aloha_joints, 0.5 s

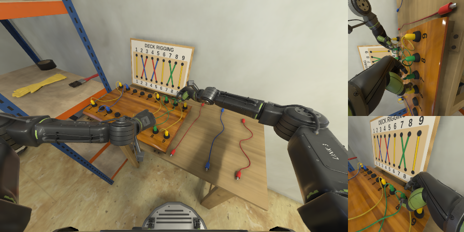R joints 80 31 -92 79 54 -24 86, 657 -20 100, 14 69 -71, 99 -6 13, 15, tips 17 26 124, 16 69 125, 7 44 67, -10 41 59, -22 41 54. L joints 85 48 -100 133 22 -74 27, 471 148 94, 57 44 -69, -58 82 4, 17, tips 15 -24 124, 15 -69 125, 6 -43 74, -10 -40 65, -21 -40 58. Torso joints 415. Base. Head 0 46. Camera 104 1 525, 69 0 -72, 0 -100 0
[1.482, 0.832, -1.749, 2.317, 0.390, -1.297, 0.467, 0.18, 0.015, -0.024, 0.124, 0.015, -0.069, 0.125, 0.006, -0.043, 0.074, -0.010, -0.040, 0.065, -0.021, -0.040, 0.058, 1.397, 0.534, -1.609, 1.373, 0.939, -0.415, 1.494, 0.16, 0.017, 0.026, 0.124, 0.016, 0.069, 0.125, 0.007, 0.044, 0.067, -0.010, 0.041, 0.059, -0.022, 0.041, 0.054, 0.415, 0.000, 0.000, 0.000, 0.000, 0.800]

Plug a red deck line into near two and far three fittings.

[1.624, 0.775, -1.631, 2.345, 0.749, -1.354, 0.392, 0.16, 0.015, -0.025, 0.124, 0.015, -0.069, 0.125, 0.006, -0.043, 0.074, -0.010, -0.040, 0.066, -0.021, -0.040, 0.059, 1.604, 0.623, -1.688, 1.441, 1.261, -0.429, 1.179, 0.16, 0.015, 0.025, 0.124, 0.015, 0.069, 0.125, 0.006, 0.044, 0.074, -0.010, 0.041, 0.064, -0.021, 0.039, 0.059, 0.415, 0.000, 0.000, 0.000, -0.001, 0.800]
